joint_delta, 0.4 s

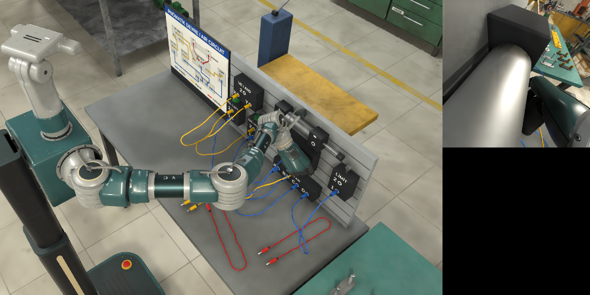R joints 87 40 -98 69 55 -87 136, 690 -330 175, 34 4 -94, -9 -99 -8, 0, tips 15 36 106, 21 56 109, 7 45 62, -10 43 55, -22 42 51. Torso joints 710. Base. Camera -76 -871 1277, 41 53 -74, 79 -61 0

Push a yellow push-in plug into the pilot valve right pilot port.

R504508502516500492502505t500496501i497504499m500500500r500500500l500500500 B500500500
